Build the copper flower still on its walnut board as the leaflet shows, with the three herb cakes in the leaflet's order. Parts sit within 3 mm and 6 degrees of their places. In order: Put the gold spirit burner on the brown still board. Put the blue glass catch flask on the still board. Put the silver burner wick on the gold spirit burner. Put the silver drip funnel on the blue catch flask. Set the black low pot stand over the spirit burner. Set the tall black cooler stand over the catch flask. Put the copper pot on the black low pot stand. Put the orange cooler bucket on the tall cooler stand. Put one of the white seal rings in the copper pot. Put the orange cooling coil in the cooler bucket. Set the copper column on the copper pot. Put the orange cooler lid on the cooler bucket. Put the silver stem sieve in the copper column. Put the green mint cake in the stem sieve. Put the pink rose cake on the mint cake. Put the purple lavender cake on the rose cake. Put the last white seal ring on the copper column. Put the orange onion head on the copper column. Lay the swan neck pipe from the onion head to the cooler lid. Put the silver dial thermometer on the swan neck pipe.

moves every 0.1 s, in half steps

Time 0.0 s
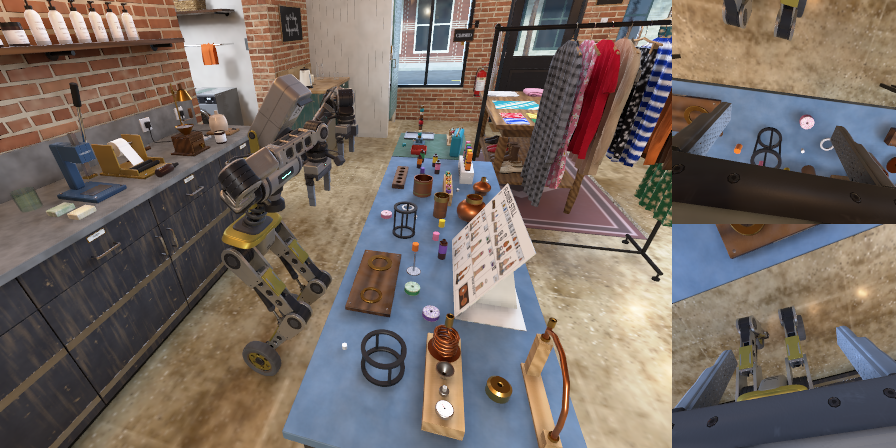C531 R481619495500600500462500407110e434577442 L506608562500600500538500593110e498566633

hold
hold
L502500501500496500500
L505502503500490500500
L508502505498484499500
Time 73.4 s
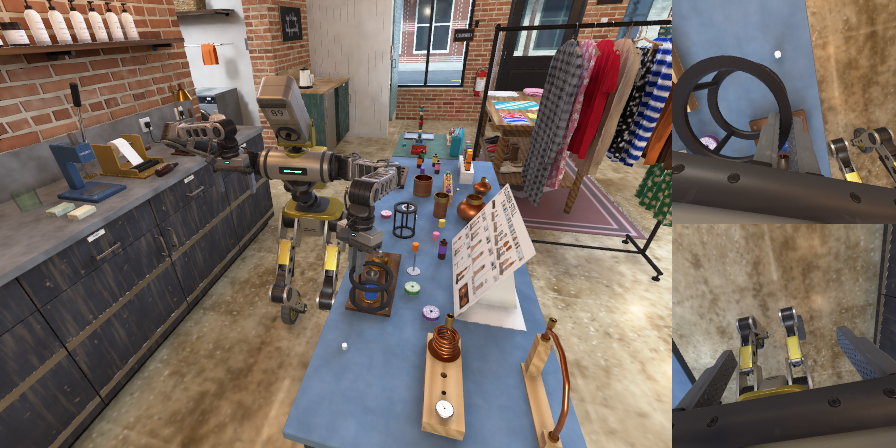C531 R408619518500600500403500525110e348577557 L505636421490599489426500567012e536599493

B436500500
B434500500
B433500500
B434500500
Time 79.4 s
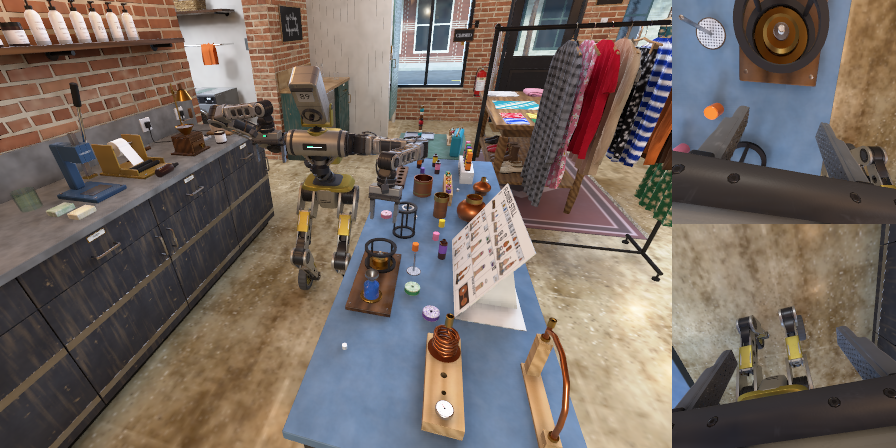C531 R426619589500600500403500525110e366577627 L538652512494599485408500540089e580608577

L562470573503466499536e557500563
L559472574502466501500e551502564
L559472574502468501500
L560472572503468499500
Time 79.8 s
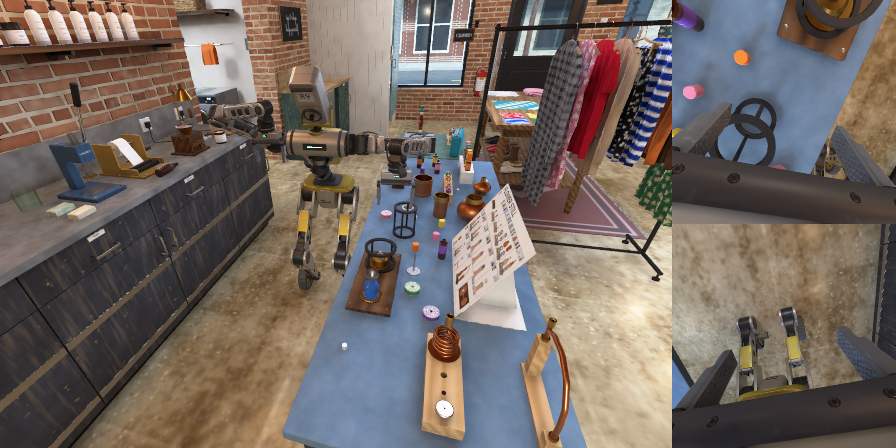C531 R426619589500600500403500525110e366578627 L551645528497599484401500515110e592610592

L558474569503470499500
L550480559503474499500
L542484546501478498500
L529490533501486498500
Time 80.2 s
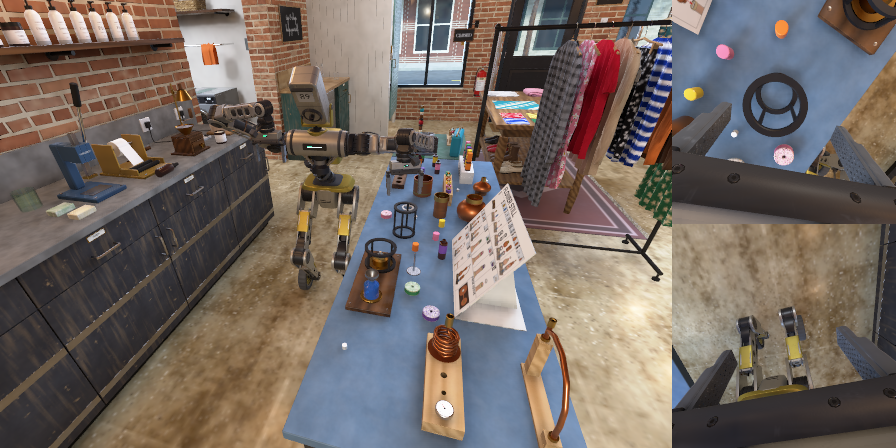C531 R426619589500600500403500525110e366577627 L562641540501599484400500497110e598614604

L517494521502492501500
L508496510502496501500
hold
L500500500
hold
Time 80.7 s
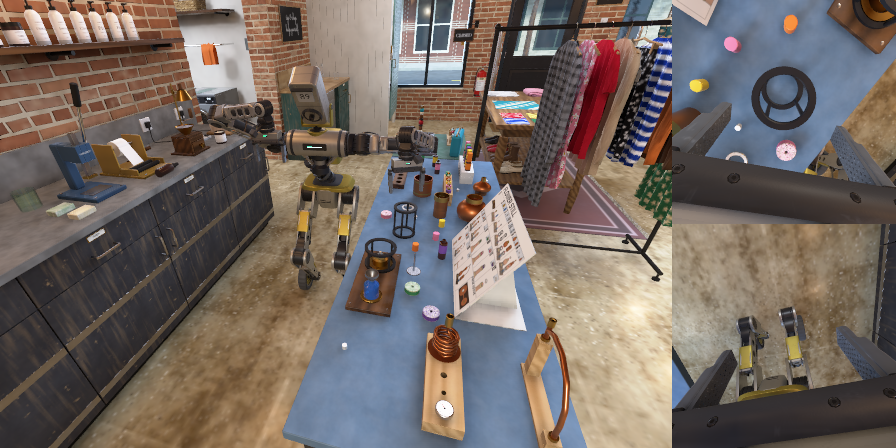C531 R426619589500600500403500525110e366577627 L563640542501599485400500494110e599615606

L501502498
L499510497
L500520496
L502534494
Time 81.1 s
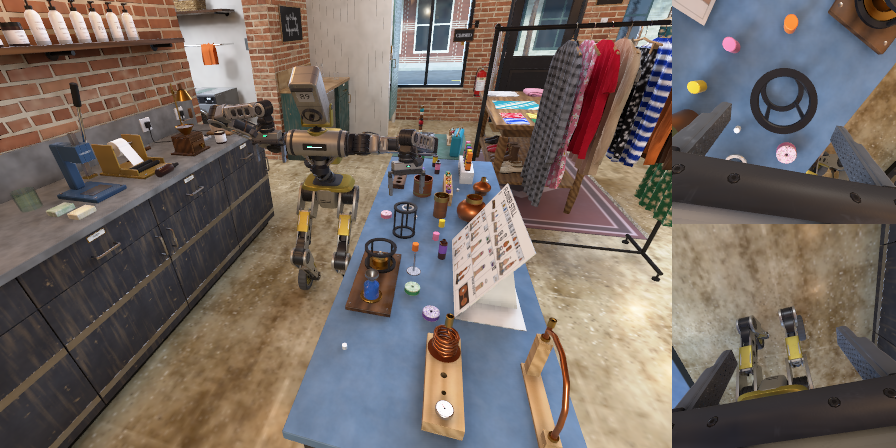C531 R426619589500600500403500525110e366577627 L563643542501599485400500494110e599615606

L501544491
L501548491
L501546491
L502542494
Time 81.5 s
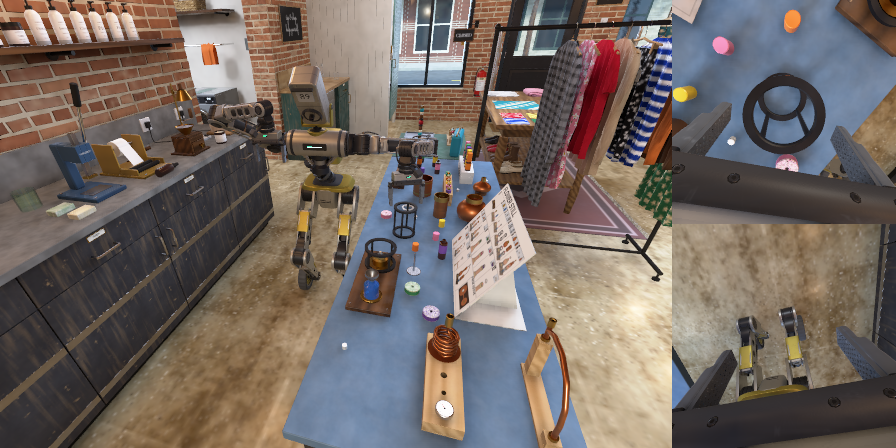C531 R426619589500600500403500525110e366577627 L564654540501599485400500494110e599617607

L500536496
L500526496
L499516497
hold
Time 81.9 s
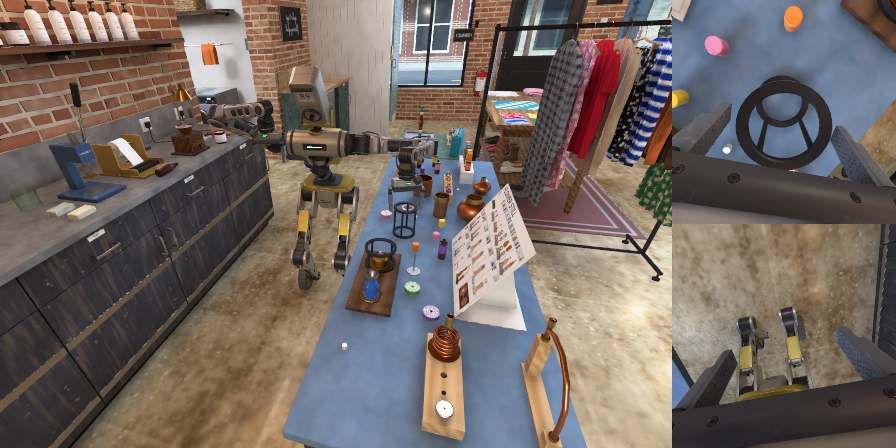C531 R426619589500600500403500525110e366577627 L563659539501599485400500494110e599617608

L500502500
L500500500500500500460
L500500500500500500460
L500500500500500500460
L500500500500500500490
L500500500500500500490
L500500500500500500490
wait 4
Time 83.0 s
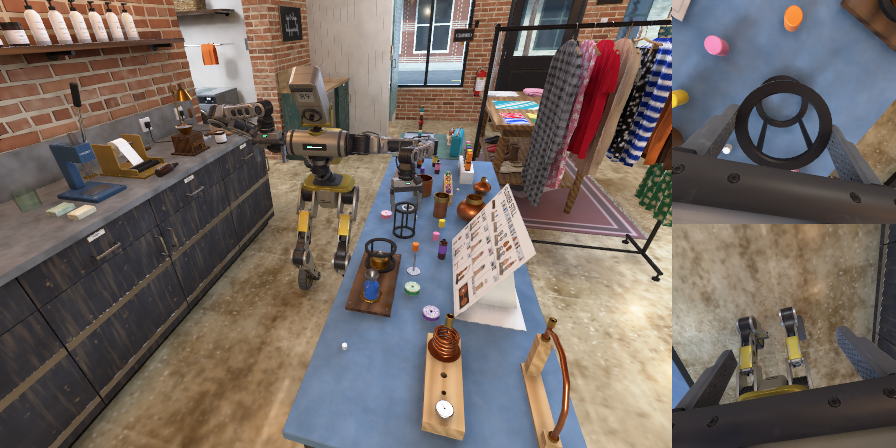C531 R426619589500600500403500525110e366577627 L564659539501599485400500494093e599617608

L500486500
L500470500
L498448499
L498432496500498500500
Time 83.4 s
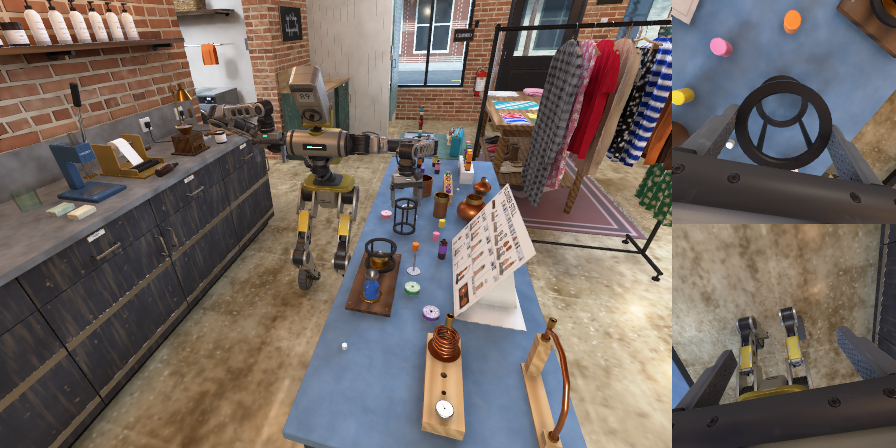C531 R426619589500600500403500525110e366577627 L563653539501599485400500494093e599616607

L486422484500492500500
L473420468500486500500
L457428453500480500500e462452433
L445442441498474499500
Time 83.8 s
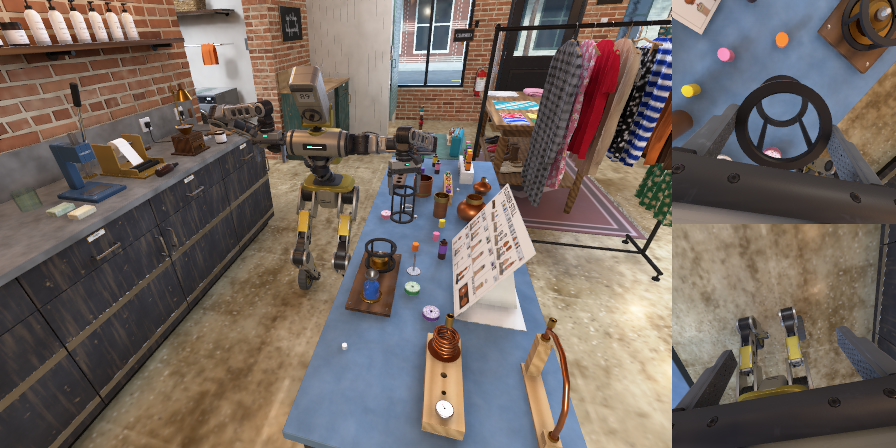C531 R426619589500600500403500525110e366577627 L558636532502599486401500484093e594609595

L441452436498470499500
L439462432500470500500
L437468431500470500500
L438472434498470499500
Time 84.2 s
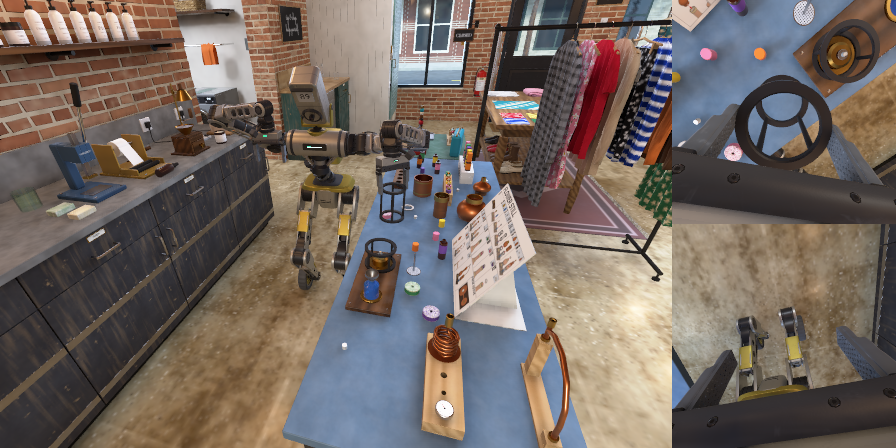C531 R426619589500600500403500525110e366577627 L544627517506599487408500462093e579600579

L447478442497474501500
L459484452497478501500
L472490465498484499500
L483494479500490500500
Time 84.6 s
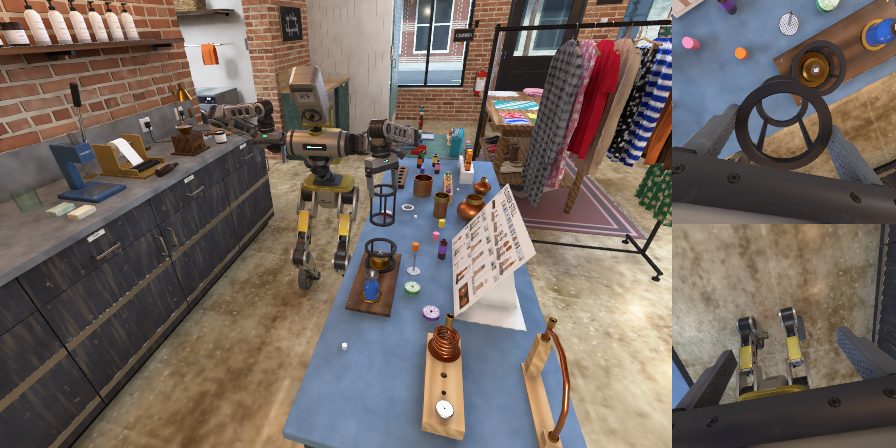C531 R426619589500600500403500525110e366577627 L535623507508599488416500446093e566595571

L491498492
hold
hold
hold
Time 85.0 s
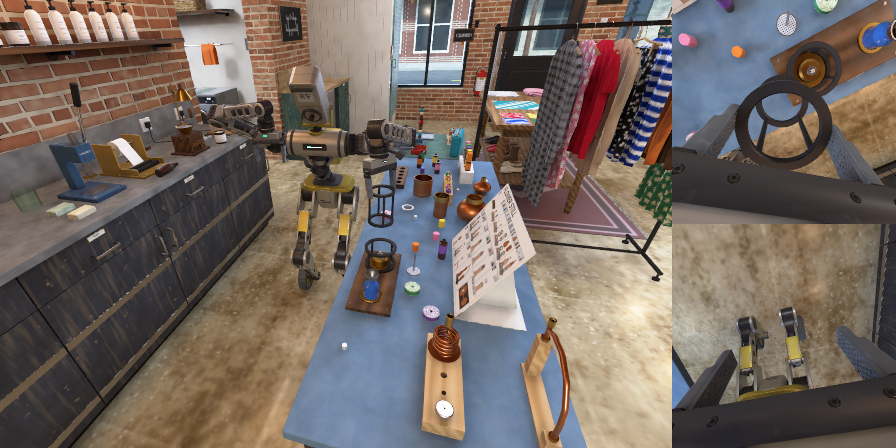C531 R426619589500600500403500525110e366577627 L534623506508599488417500445093e565595570

L500498500 B504500501
B513500503
B526500506
B538500509
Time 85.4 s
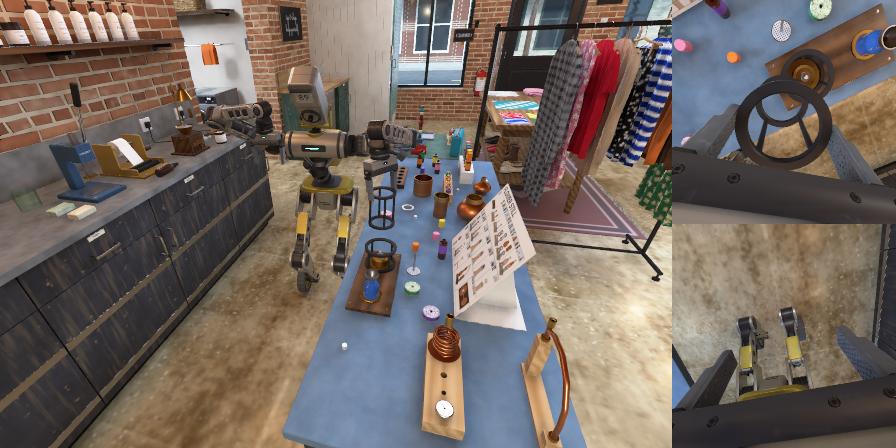C531 R425619581500600500403500523110e365577621 L534623499508599488417500444093e564595565

B549501511
B556501513
B560501514
B560500514
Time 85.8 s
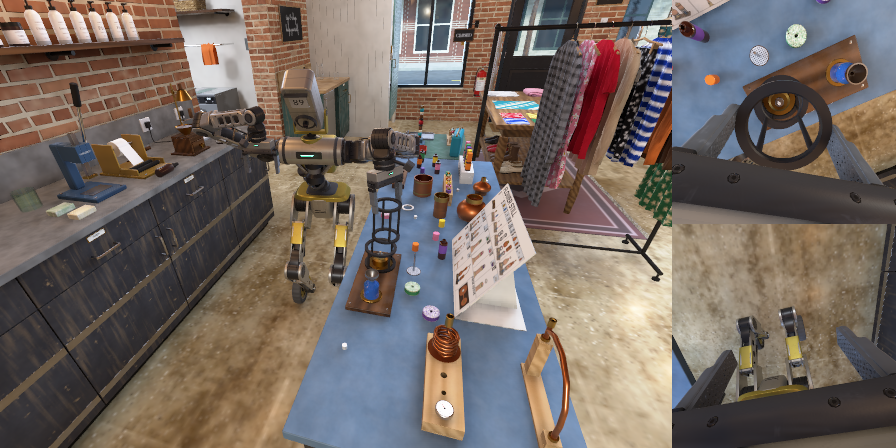C531 R422619554500600500402500519110e361577593 L535623477508599488420500441093e562595545

B557500514
B551501513
B543501510
B533500507
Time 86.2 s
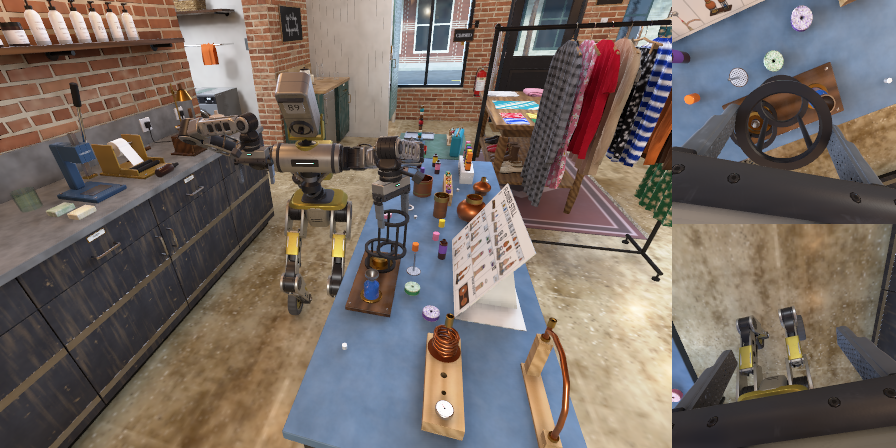C531 R421619530500600500401500516110e359577566 L536623457509599489422500438093e561595526

L501496503498500499500 B520500505
hold
hold
hold
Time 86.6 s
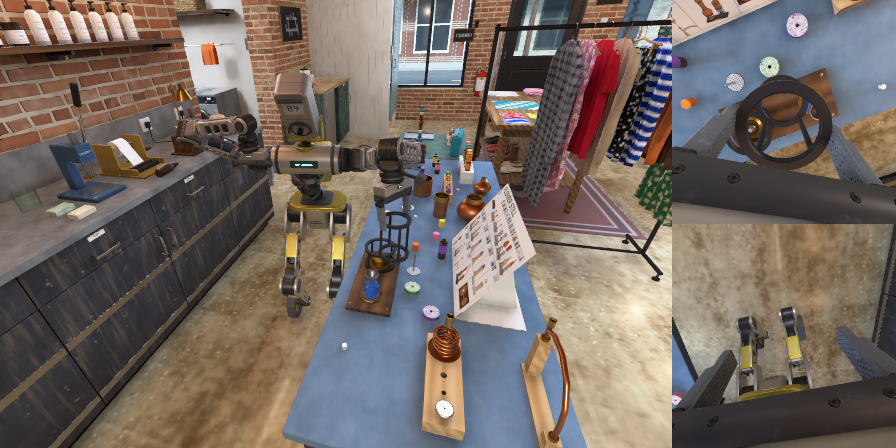C531 R421619528500600500401500515110e358577560 L537623455509599488422500437093e561595522

hold
hold
hold
L498498499
L495496492500496500500
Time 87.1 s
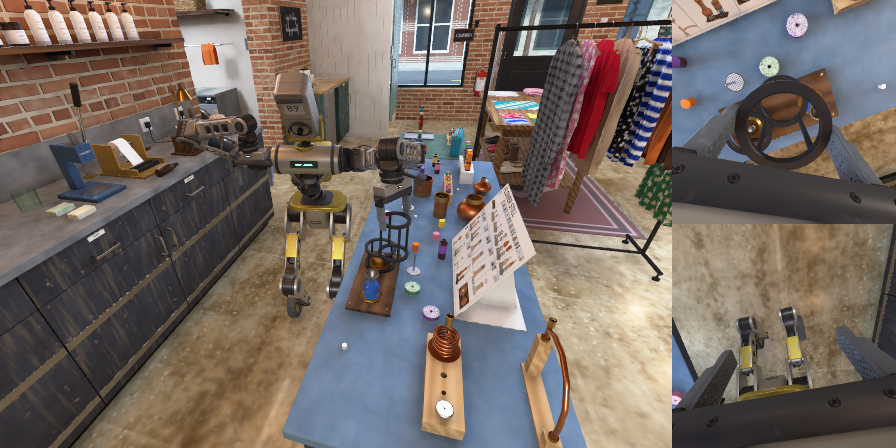C531 R421619528500600500401500515110e358577560 L536623455509599488422500437093e561595522

L488496485500490500500
L480494475500486500500
L474492467500482500500
L468494458500478500500
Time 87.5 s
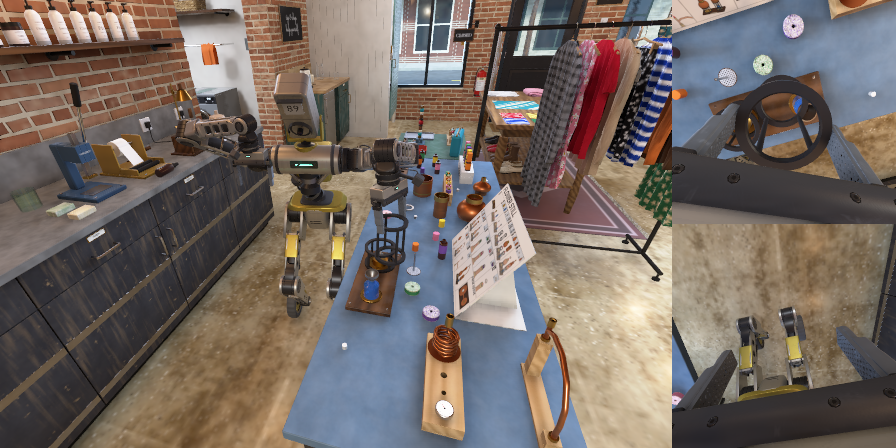C531 R421619527500600500401500515110e358577560 L533622450510599490429500429093e553593518

L466498454498474499500
L469508459498476499500
L476518468500482500500
L487520480500490500500
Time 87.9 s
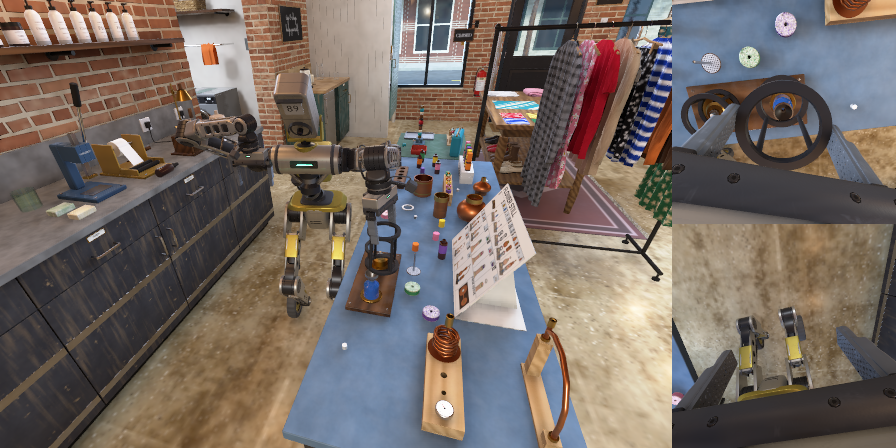C531 R421619527500600500401500515110e358577560 L526624441512599492442500418093e537593511

L494516491
L498508499
hold
L500498500500498500500
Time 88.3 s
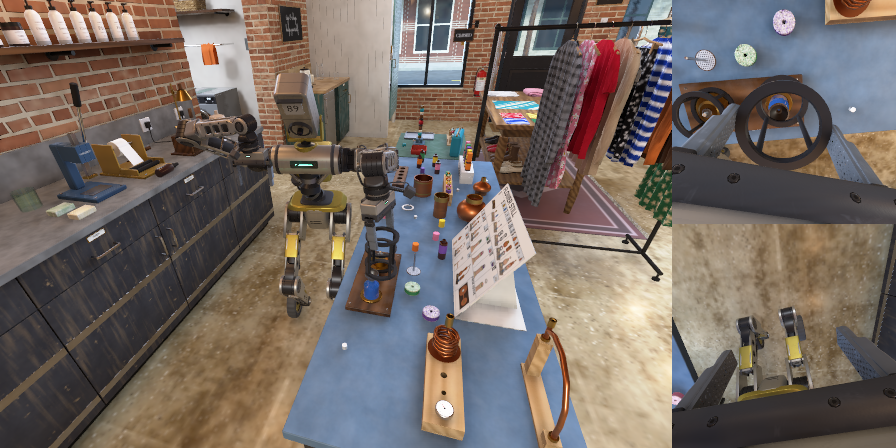C531 R421619527500600500401500515110e358577560 L525626440512599492444500417093e536594511

L500498500
hold
hold
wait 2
L501498503
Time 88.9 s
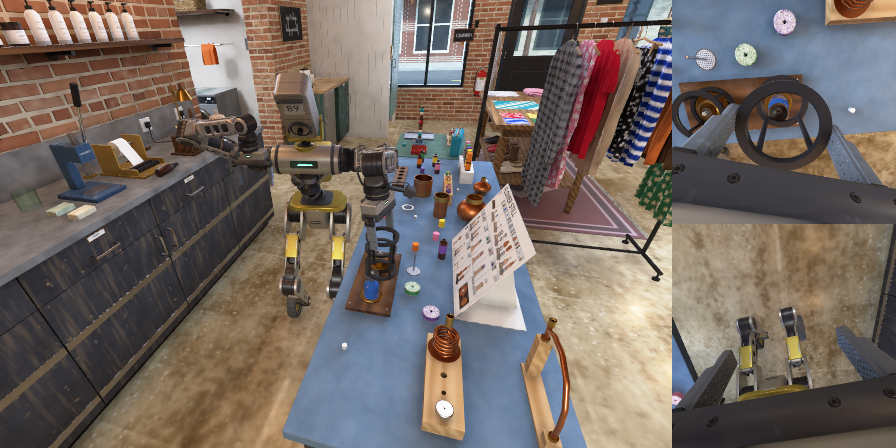C531 R421619527500600500401500515110e358577560 L525626440512599492444500417093e536594511

hold
hold
hold
L488498507
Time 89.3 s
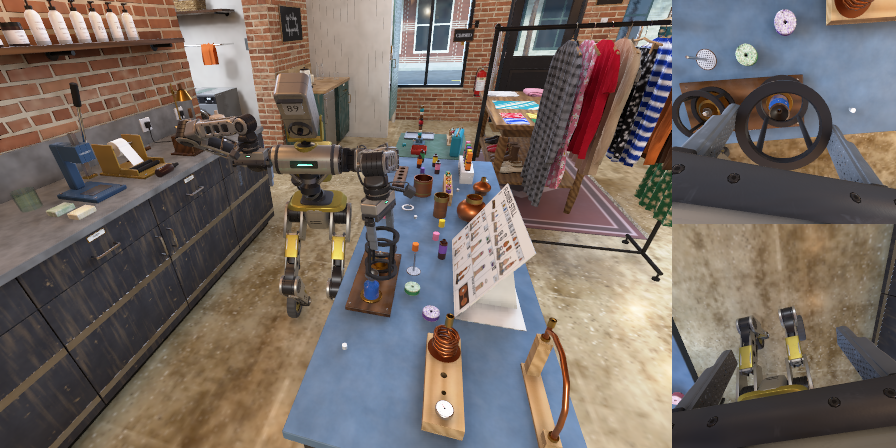C531 R421619527500600500401500515110e358577560 L525626440512599492444500417093e537594511

L478500512
L472510518
L472524518
L482538510
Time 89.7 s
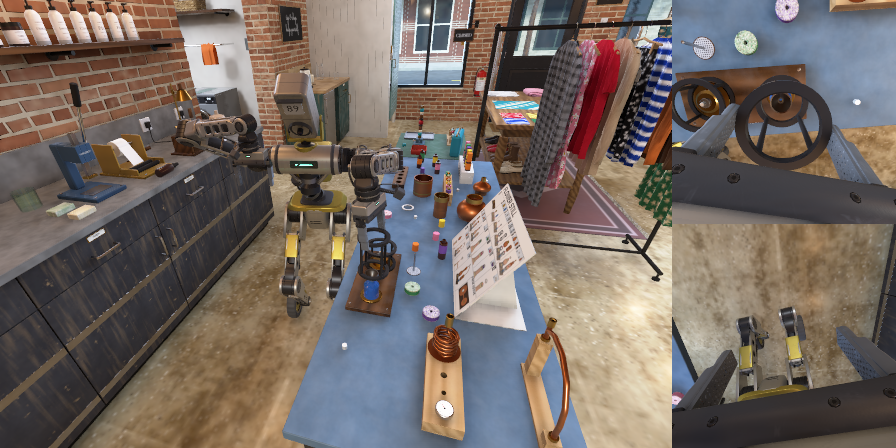C531 R421619527500600500401500515110e358577560 L519630443512599491444500417093e540595511

L493548503
L499554502
L502554501
L500552500
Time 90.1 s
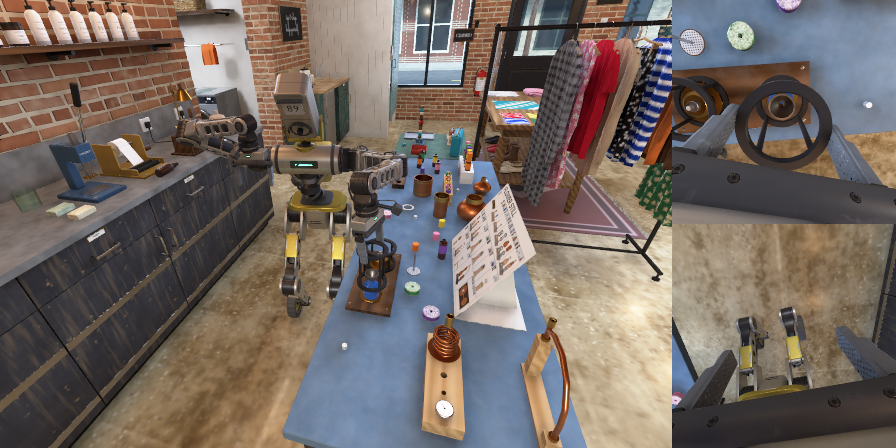C531 R421619527500600500401500515110e358577560 L519642443512599492444500417093e544601511

L500552500
L500544500
L500534500
L500526500
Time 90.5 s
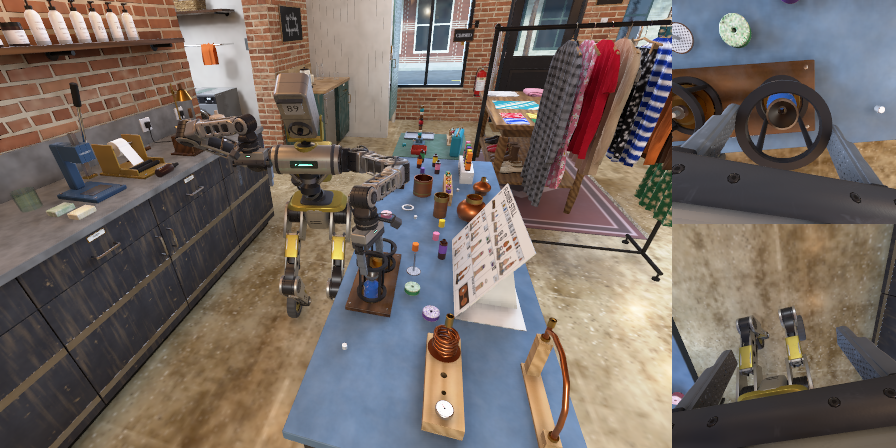C531 R421619527500600500401500515110e358577560 L519652443512599492444500417093e546605511

L500518500
L499514502
L499512502
L500506500
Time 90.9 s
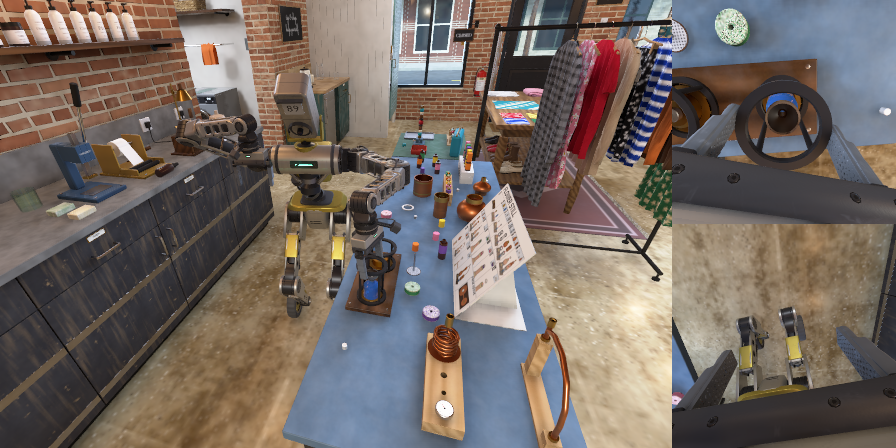C531 R421619527500600500401500515110e358577560 L519655443512599492444500417093e547607511

hold
hold
L500500500500500500517
L498498499
hold
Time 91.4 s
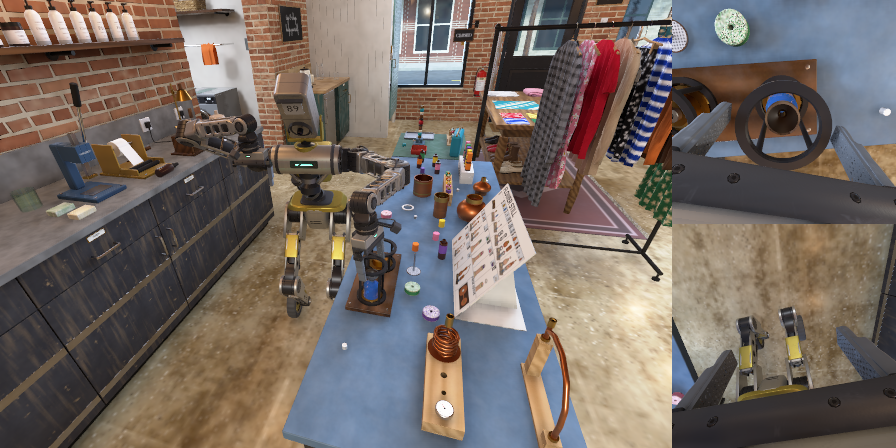C531 R421619527500600500401500515110e358577560 L519655443512599492444500417110e547607511

hold
hold
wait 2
L500484500
L502466501
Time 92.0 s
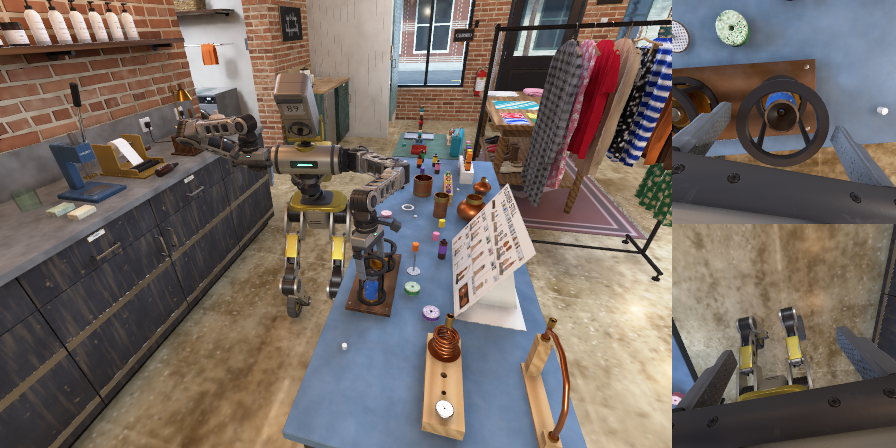C531 R421619527500600500401500515110e358577560 L519652443512599492444500417110e547606511

L504446505500502500500
L513436513
L537450536500506500500
L559478560500512500481
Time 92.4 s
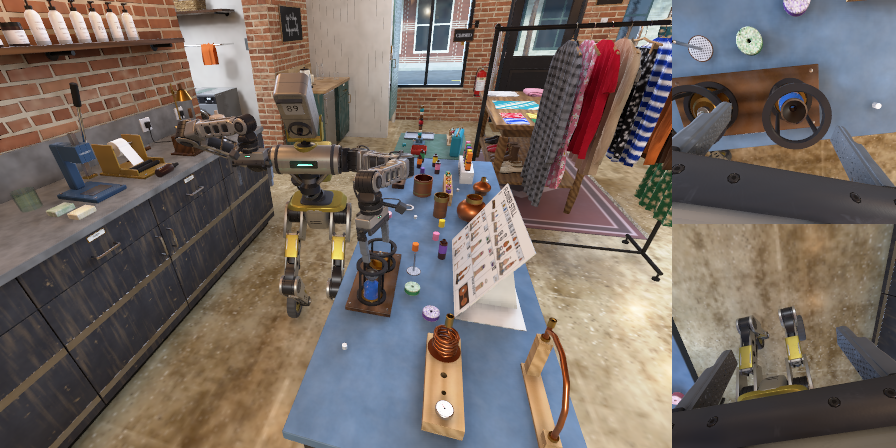C531 R421619527500600500401500515110e358577560 L524641449512599491441500419110e551601514

L572506573500514500500
L573524576500514500500
L572534573501512498500
L572538573501512498500e576522573
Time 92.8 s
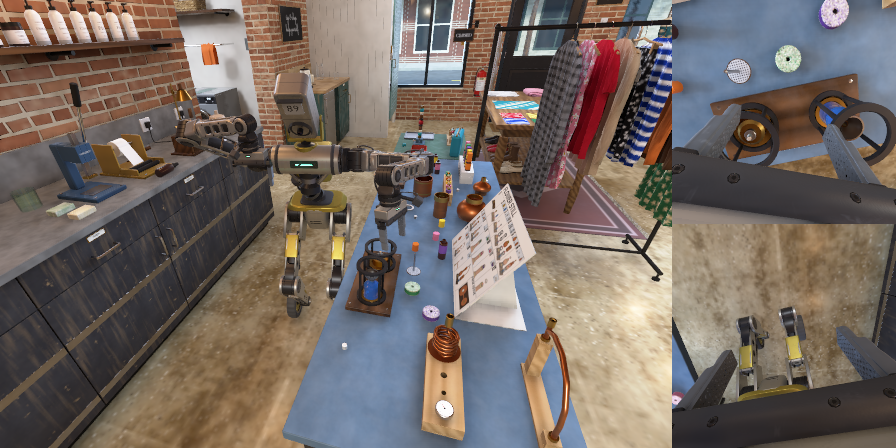C531 R421619527500600500401500515110e358578560 L540646465512599489433500426091e572606528

L573538576501512498500
L573534576500512500500
L574532574500512500500
L574528574500510500500
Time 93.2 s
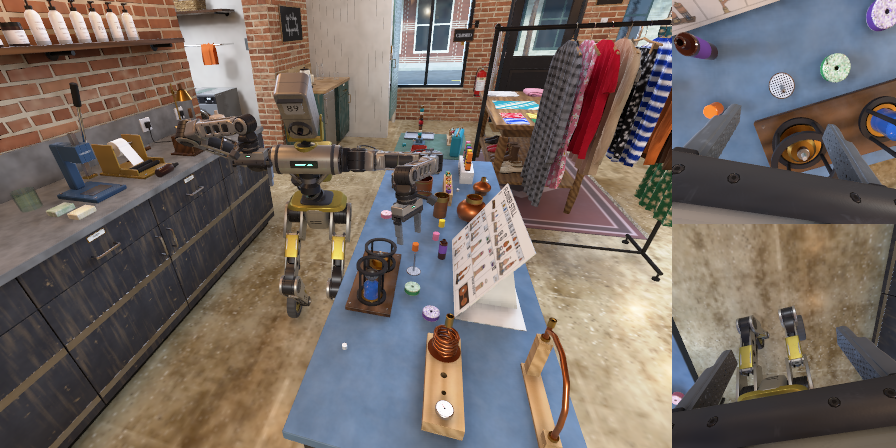C531 R421619527500600500401500515110e358577560 L556654482511599487427499432091e586612547

L574526574501510498500
L574524574501510498500
L574522574500510500500
L575518575502512501500
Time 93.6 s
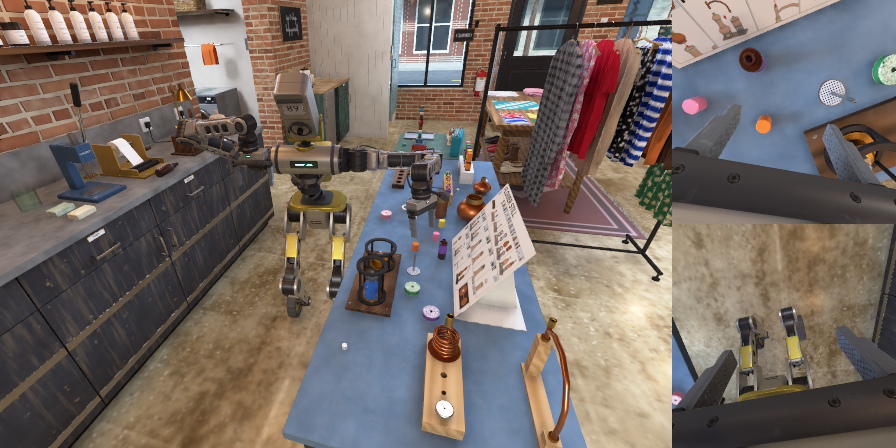C531 R421619527500600500401500515110e358577560 L573659499510598486421499438091e593619569

L575514575501512498500e503536595
L575512575501510498500
L575508575500510500500
L577504576500510500500
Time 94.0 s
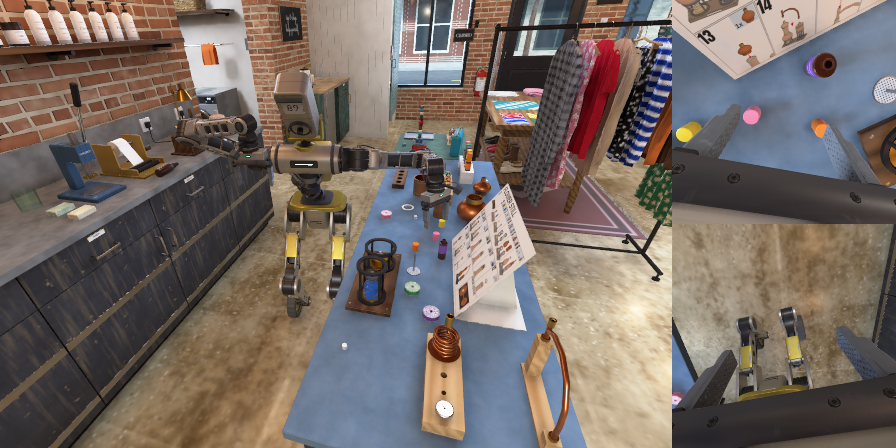C531 R421619527500600500401500515110e358577560 L590661515509598485416499445091e592626590

L577500576501508498500
L577498576501508498500
L577494576500510500500e478498567
L575490575500510500500e478496560
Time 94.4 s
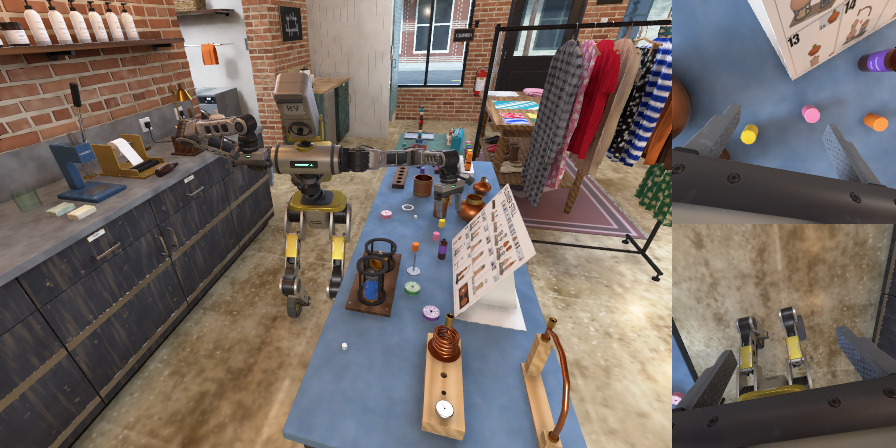C531 R421619527500600500401500515110e358577560 L607660533508598484413499451091e588628607

L575486575501508498500e479490551
L575482575501508498500e482478543
L575478572498508499500
L575474572498508499500
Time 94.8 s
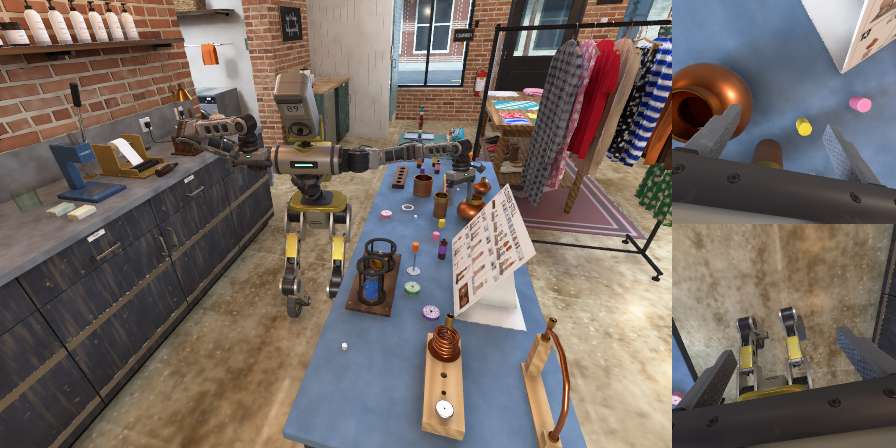C531 R421619527500600500401500515110e358578560 L623656549507598483410499457091e584625616

L573472571500508500500
L568470568501508498500
L560470558501506498500e501486498
L551472547501504498500e505488492
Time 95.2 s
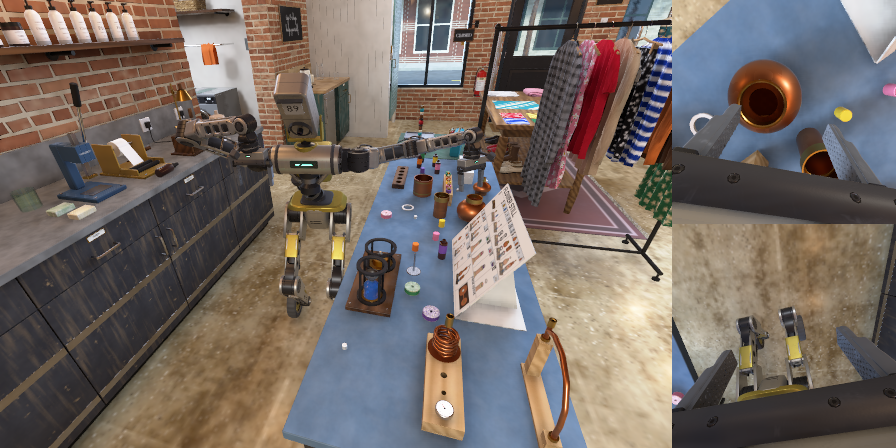C531 R421619528500600500401500515110e358577560 L638649563507598482408499462091e583622617

L536480533e503484495
L520488520500502500500e499482502
L511494509
hold
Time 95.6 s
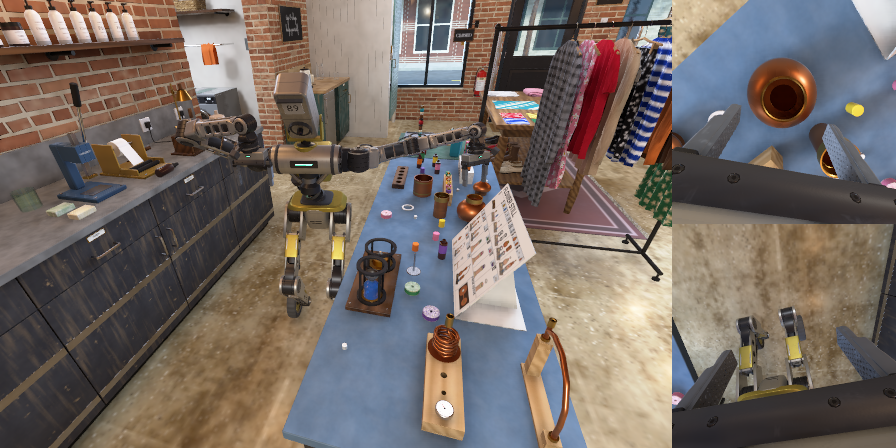C531 R421619527500600500401500515110e358577560 L642646567506598482407499463091e584618617

hold
hold
L501510498501500498500
L503522495
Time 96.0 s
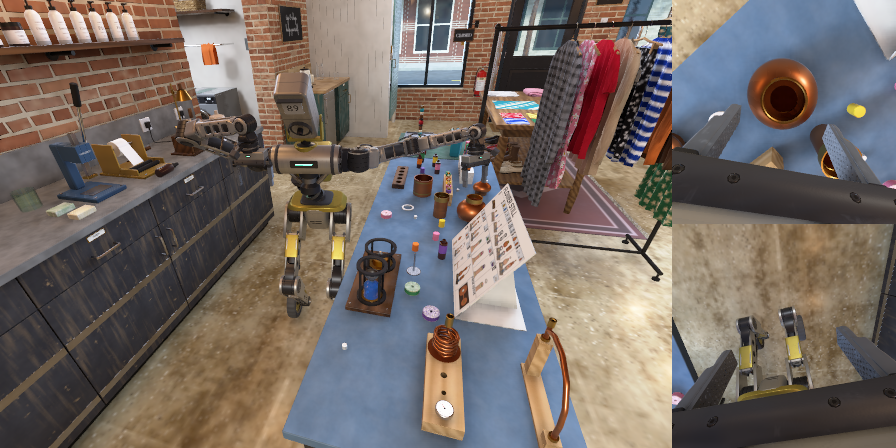C531 R421619527500600500401500515110e358577560 L642648567507598483407500463091e584618617

L503534492
L504544491
L504546491
L504544491
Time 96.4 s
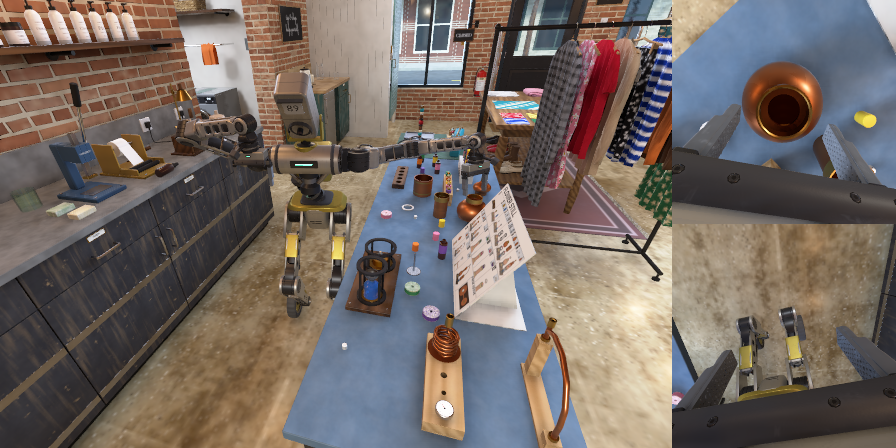C531 R421619527500600500401500515110e358577560 L643657565507598483407500463091e583621617

L503540492
L502536494e497518501
L502526497e497516501
L501516498e501508498
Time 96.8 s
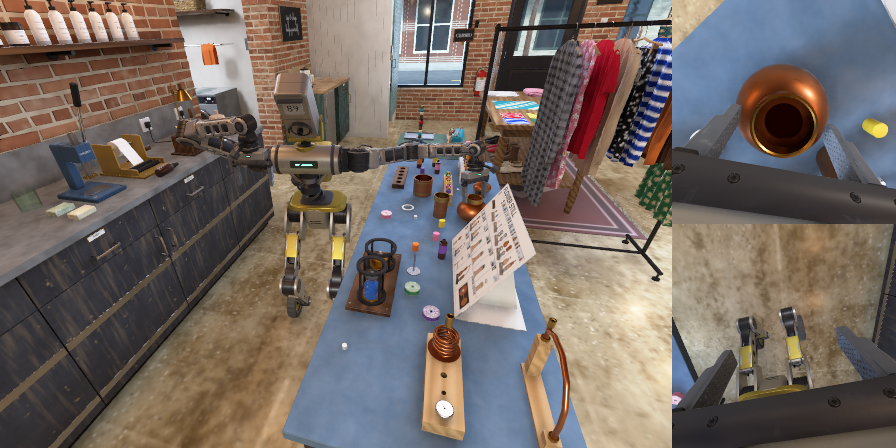C531 R421619527500600500401500515110e358578560 L643664564507598483407500463091e583625616

L501508498
hold
hold
L500500500500500500460
L500500500500500500460
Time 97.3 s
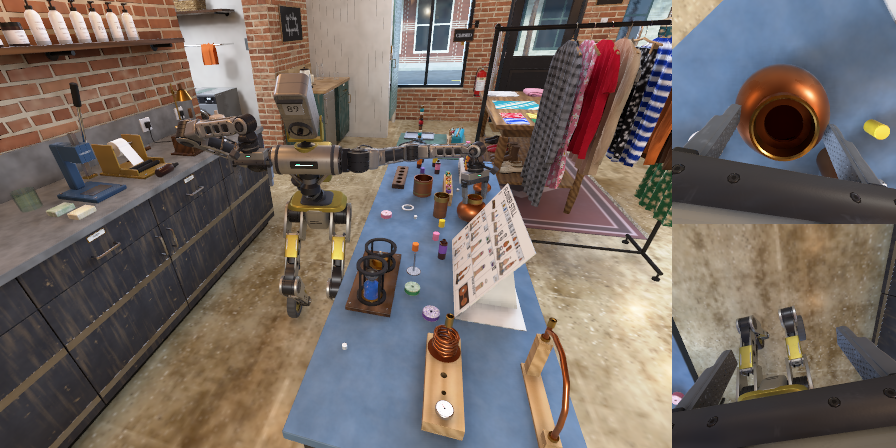C531 R421619527500600500401500515110e358578560 L643665564507598483407500463090e583625616

L500500500500500500460
L500500500500500500460
L500500500500500500490
L500500500500500500490
L500500500500500500490
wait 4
L500484500
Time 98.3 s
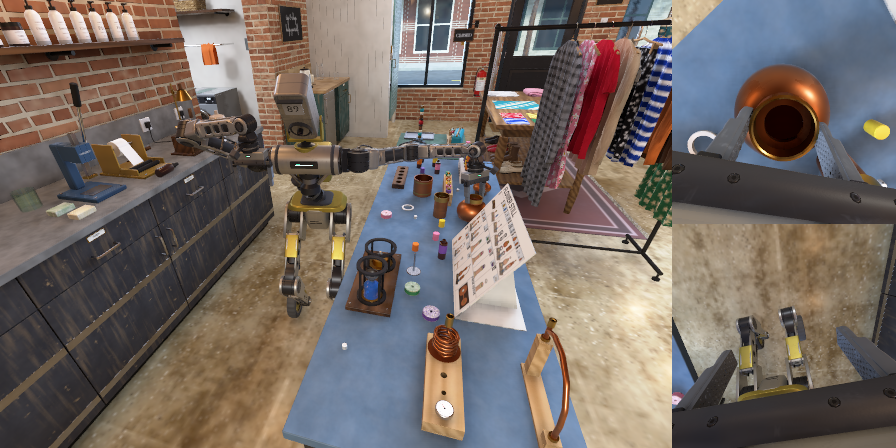C531 R421619527500600500401500515110e358578560 L643665564507598483407500463067e583625616

L500468500
L498444499
L497424498
L492410490
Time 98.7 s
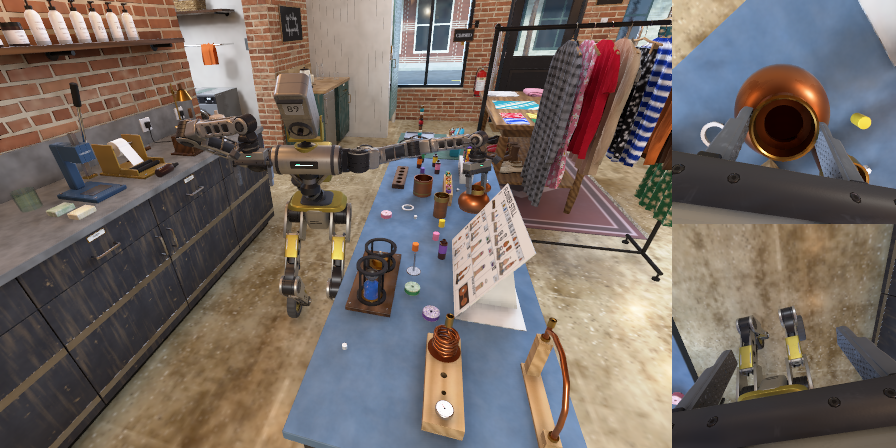C531 R421619527500600500401500515110e358578560 L643651563507598483407500463067e584620615

L484408480500504500500
L461426461500508500500e499450494
L440452442499512497500e497458501
L429474433498514499500e499478497
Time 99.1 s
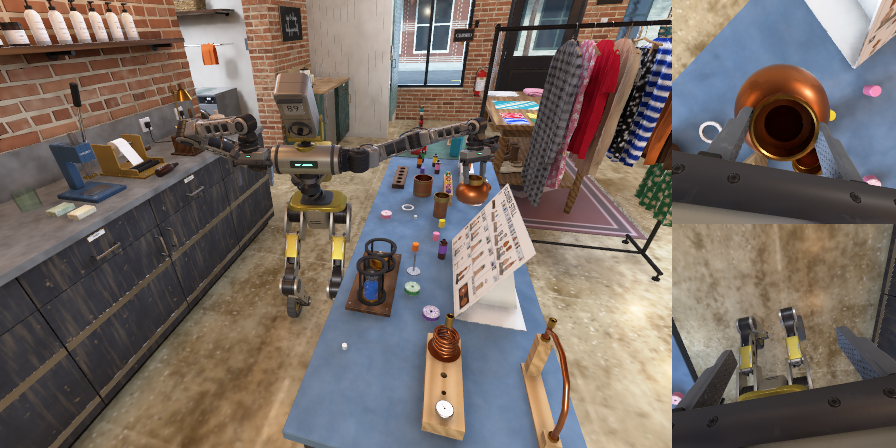C531 R421619527500600500401500515110e358577560 L633638553507598482405501470067e585610613

L424490429499516502500e504494491
L420498429500516500500e507498485
L419500431500516500500e504482486
L418500435500516500500e506478480
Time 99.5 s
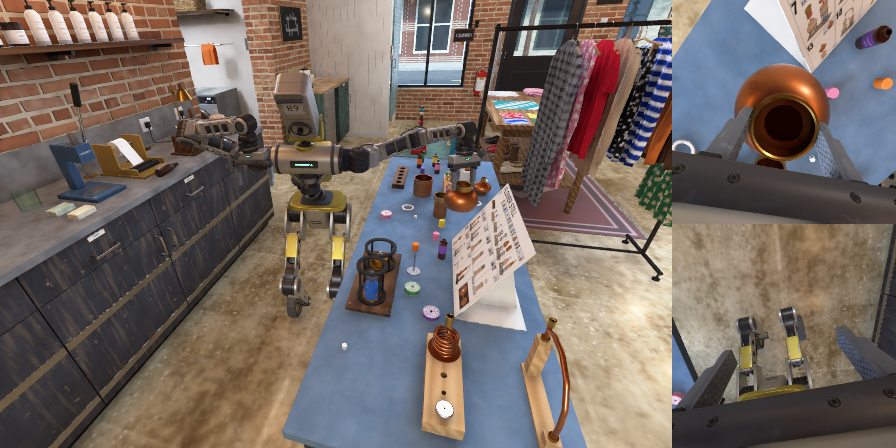C531 R421619527500600500401500515110e358577560 L616638538504598482402501481067e586608611

L418500435499516502500e511492472
L418500432499518502500e515498462
L418500435500518500500e517502456
L417498437500516500500e518506447
